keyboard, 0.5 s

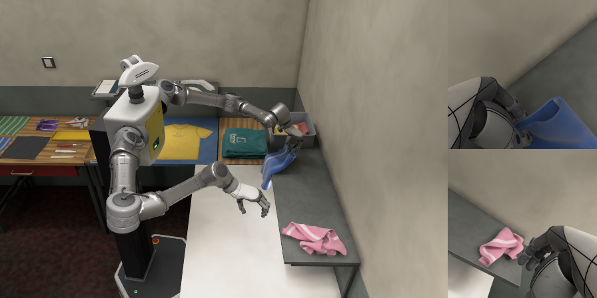R 115 990 912, 18 98 -3, 97 -18 -15, 59, tips 12 13 134, 24 88 136, 6 89 135, -11 89 131. L 347 1073 1399, -14 99 1, -99 -14 5, 1, tips 18 -44 133, 24 -61 136, 5 -61 136, -11 -54 132. Base. Camera 1485, 0 61 80, 100 0 0

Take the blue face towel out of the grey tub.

L> d11 j2 x1
